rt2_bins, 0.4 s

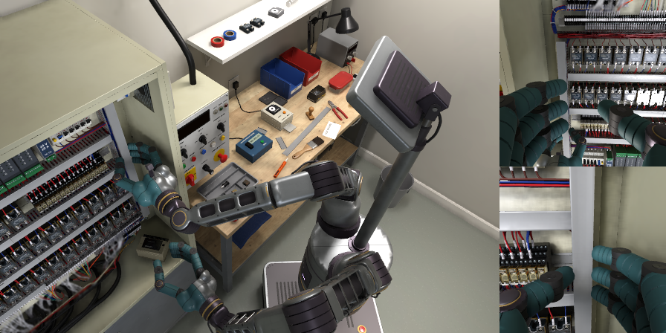R 879 -172 640, 64 -76 -1, -76 -64 0, 25, tips 0 -28 231, 37 26 235, 0 26 234, -37 26 234. L 753 85 358, 67 -74 0, 74 67 0, 48, tips 0 39 232, 37 -37 234, 0 -37 234, -37 -37 234. Camera 514 712 1666, -5 -63 -77, -100 4 3

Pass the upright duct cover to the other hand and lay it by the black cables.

0 105 187 127 128 128 128 242 128 128 128 128 128 128 128 128 128 128 128 128 128 128 128 128 128 128 194 128 128 128 128 128 128 128 128 128 128 128 128
